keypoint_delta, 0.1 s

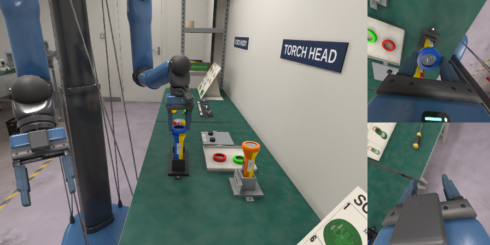R -252 292 369, 35 74 -57, -86 0 -52, 66. L -10 323 802, 0 100 -1, -98 0 -17, 57. Base. Camera 511, 1 36 93, 100 -2 0

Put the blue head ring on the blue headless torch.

R500500500 L500505500505501501496501499 B500500500
